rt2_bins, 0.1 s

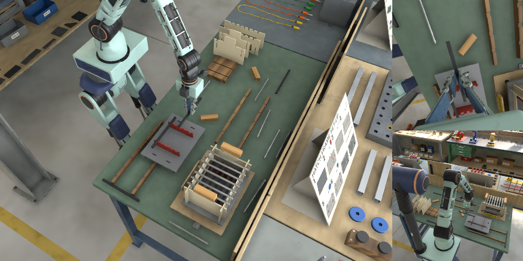R 456 -42 116, 0 0 -100, 100 -2 0, 9. Base. Camera 928 -806 1231, -29 50 -82, 87 50 0

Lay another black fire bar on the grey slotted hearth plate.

0 124 109 130 128 128 128 254 128 128 128
